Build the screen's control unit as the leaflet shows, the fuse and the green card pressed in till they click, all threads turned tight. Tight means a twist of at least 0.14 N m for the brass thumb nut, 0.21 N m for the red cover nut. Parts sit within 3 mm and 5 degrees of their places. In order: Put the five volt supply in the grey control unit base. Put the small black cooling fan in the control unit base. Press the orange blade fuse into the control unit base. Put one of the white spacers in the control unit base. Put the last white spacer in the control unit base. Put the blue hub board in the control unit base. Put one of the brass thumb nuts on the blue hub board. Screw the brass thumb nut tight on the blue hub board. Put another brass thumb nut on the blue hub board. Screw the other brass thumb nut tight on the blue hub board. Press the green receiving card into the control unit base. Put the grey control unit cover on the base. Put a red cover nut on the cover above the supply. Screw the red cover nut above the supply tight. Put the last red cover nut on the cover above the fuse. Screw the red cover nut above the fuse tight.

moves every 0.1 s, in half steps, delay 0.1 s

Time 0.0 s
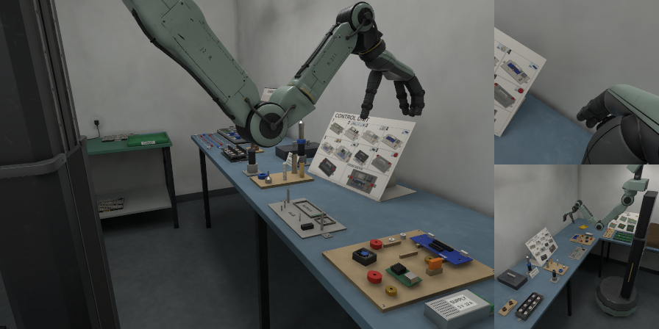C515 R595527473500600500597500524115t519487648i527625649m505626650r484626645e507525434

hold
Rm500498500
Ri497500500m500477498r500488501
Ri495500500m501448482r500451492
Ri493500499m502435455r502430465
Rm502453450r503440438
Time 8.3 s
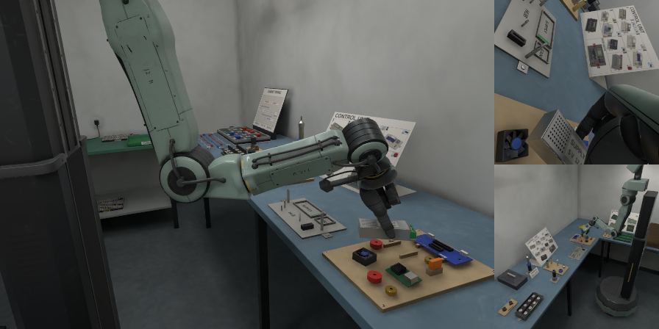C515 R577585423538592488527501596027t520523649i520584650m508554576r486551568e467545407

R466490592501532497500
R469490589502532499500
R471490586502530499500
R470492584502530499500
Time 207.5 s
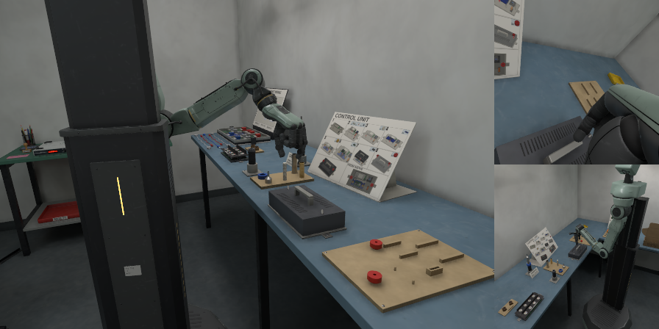C515 R533561497500600498579499439024t519526648i520586650m508552590r487548580e427536512

B436500500
B438500500
B440500500
B442500500
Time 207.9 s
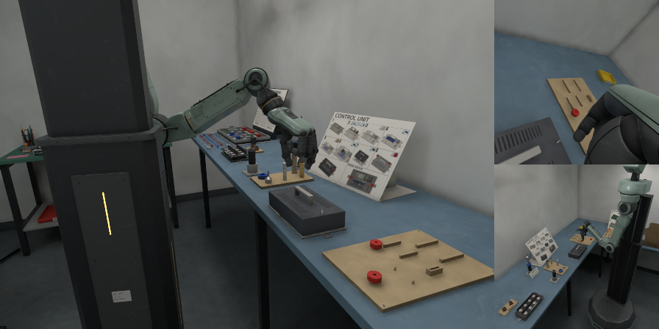C515 R535561473500600498579499439024t519526648i520586650m508552590r487548580e428536491

B445500500
B449500500
B453500500
B457500500
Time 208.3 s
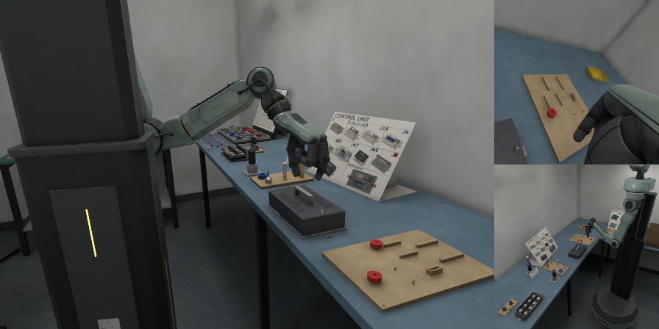C515 R537561449500600498579499439024t519526648i520586650m508552590r487548580e430536467

B462500500
B468500500
B473500500
B478500500
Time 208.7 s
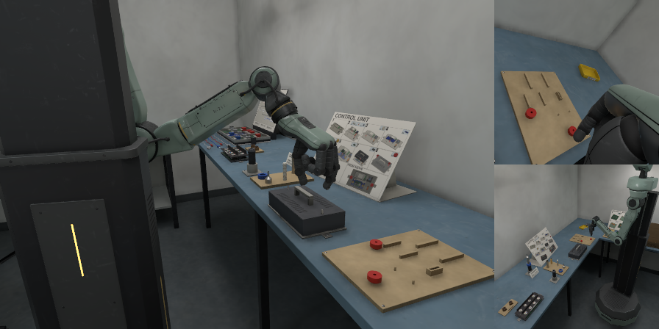C515 R539561433500600498579499439024t519526648i520586650m508552590r487548580e432536450

B485500500
B491500500
B496500499
B500500496
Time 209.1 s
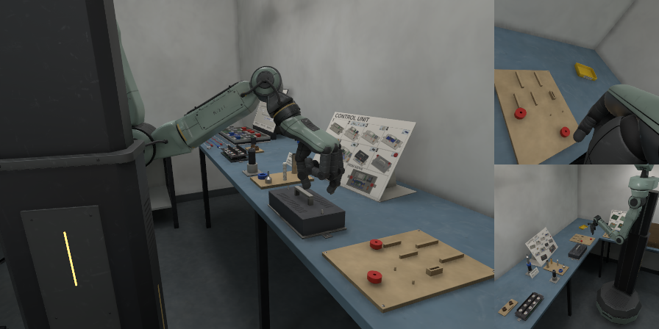C515 R539561427500600498579499439024t519526648i520586650m508552590r487548580e432536443

B501500490
B500500483
B500500477
R501500497 B500500472
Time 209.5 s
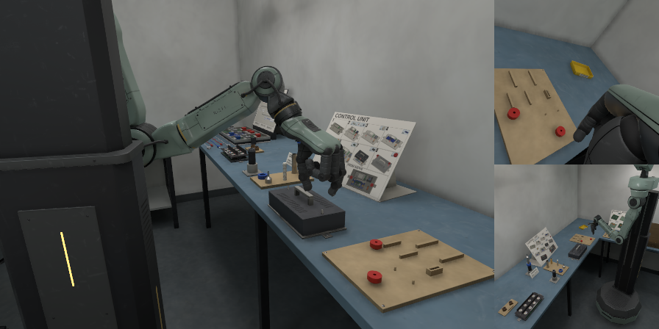C515 R539561422500600498576499435024t519526648i520586650m508552590r487548580e433536442

B500500466
R500498500 B500500460
B500500455
R499500498 B500500450
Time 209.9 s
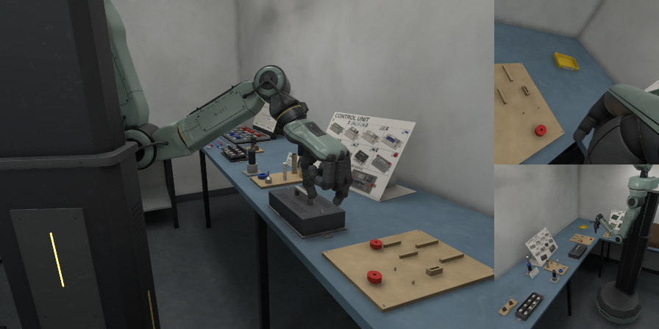C515 R538561409500600498569499428024t519526648i520586650m508552590r487548580e435536440

B500500446
B500500442
B500500439
B500500436
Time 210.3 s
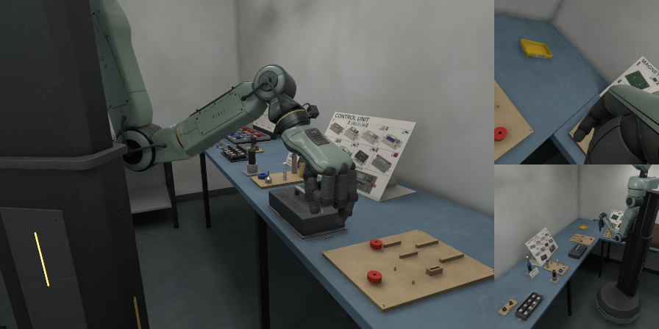C515 R534561385499600498554499416024t519526648i520586650m508552590r487548580e438536435

B500500434
R499500498 B500500433
B500500432
B500500431
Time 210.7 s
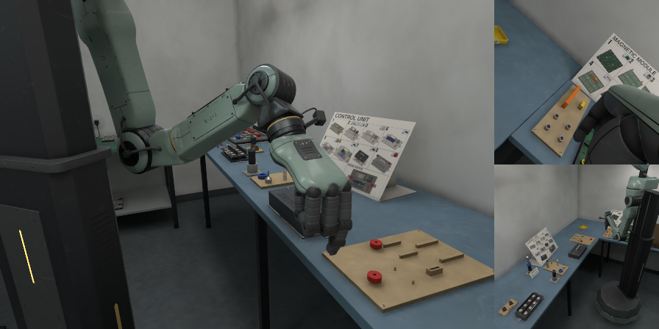C515 R525561364499600499538499408024t519526648i520586650m508552590r487548580e440536431

B500500431
B500500432
B500500434
B500500436
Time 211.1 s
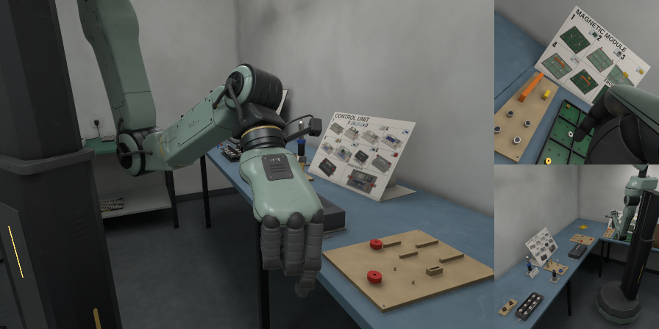C515 R510561342499600499518499402024t519526648i520586650m508552590r487548580e441536426

B500500439
B500500442
B500500446
B500500449
